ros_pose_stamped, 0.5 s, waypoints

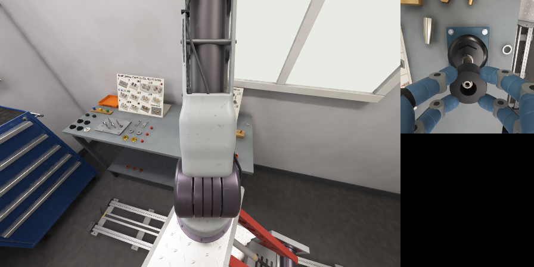R 386 -426 1016, 0 -1 -100, -19 98 -1, 24, tips 19 -18 146, 18 22 146, -18 20 145, -18 -18 146. Base. Camera 160 117 1518, 28 -63 -72, -91 -41 0
pose: {position: {x: 0.3856, y: -0.4256, z: 1.0155}, orientation: {x: -0.097, y: 0.995, z: -0.004, w: 0.001}}
gripper: {position: 0.0241}
thumb: {thumb_x: 0.0194, thumb_y: -0.0180, thumb_z: 0.1460}
index: {index_x: 0.0184, index_y: 0.0221, index_z: 0.1456}
middle: {middle_x: -0.0184, middle_y: 0.0204, middle_z: 0.1454}
ring: {ring_x: -0.0184, ring_y: -0.0181, ring_z: 0.1459}
base: {forward: 0.0000, left: 0.0000, turn_left: 0.000}

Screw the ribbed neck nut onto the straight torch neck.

pose: {position: {x: 0.3849, y: -0.4269, z: 1.0030}, orientation: {x: -0.097, y: 0.995, z: -0.004, w: 0.001}}
gripper: {position: 0.0094}
thumb: {thumb_x: 0.0183, thumb_y: -0.0011, thumb_z: 0.1391}
index: {index_x: 0.0204, index_y: -0.0029, index_z: 0.1356}
middle: {middle_x: -0.0164, middle_y: -0.0026, middle_z: 0.1364}
ring: {ring_x: -0.0164, ring_y: 0.0049, ring_z: 0.1359}
base: {forward: 0.0001, left: 0.0000, turn_left: 0.000}
